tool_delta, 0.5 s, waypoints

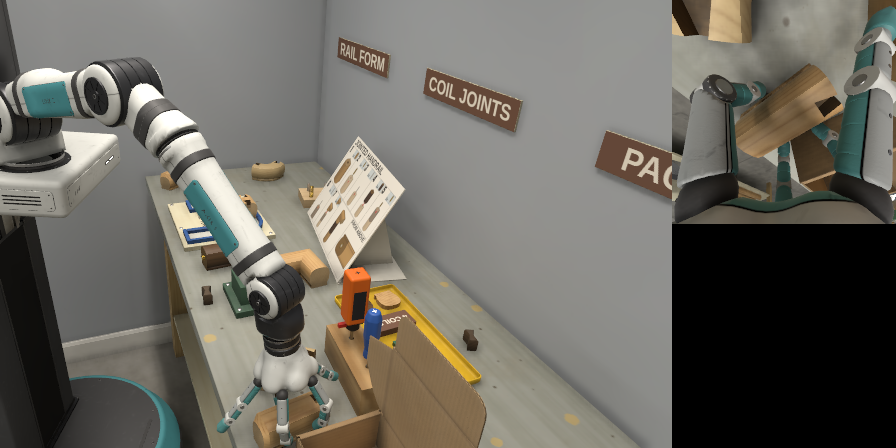R -25 701 642, 13 99 -5, 53 -12 -84, 76, tips 0 -46 146, 108 -35 133, 27 37 146, -27 37 146, -111 -36 131. Base. Camera 1520, 3 45 89, 100 -7 0

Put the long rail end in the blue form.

R500500502500500500494t500505500i505498495m497496500r503497500l498500499 B500500500
